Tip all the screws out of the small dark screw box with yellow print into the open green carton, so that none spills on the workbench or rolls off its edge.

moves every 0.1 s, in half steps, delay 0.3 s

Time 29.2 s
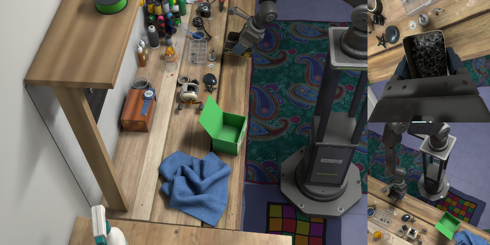C552 R523793566448585510530508595071

R498482461492482504500
R498478453490478505500
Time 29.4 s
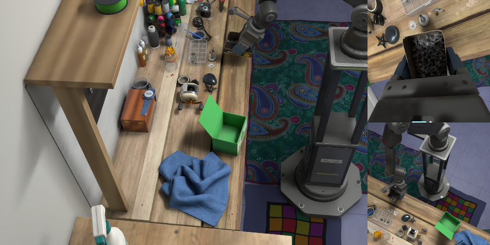C552 R523793566447585510529508595071

R497474438488472505500
R495468425487468500500
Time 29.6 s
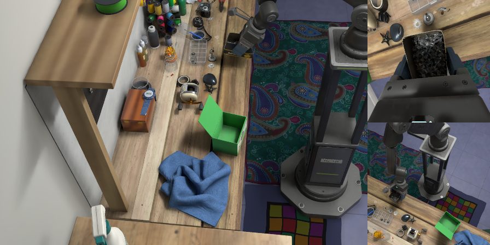C552 R523791562446584504523511597071

R493466418489468496500
R491466417489470494500
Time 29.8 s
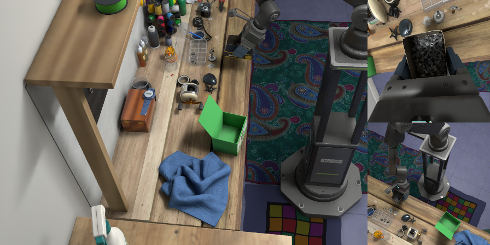C552 R522789555444583495513515598071

R493470418490474491500
R495474418492478487500
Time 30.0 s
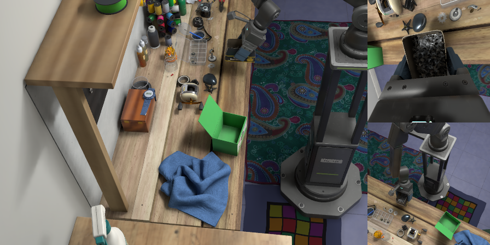C552 R522786547447583485502519598072

R497478417494482486500
R497480417495486484500
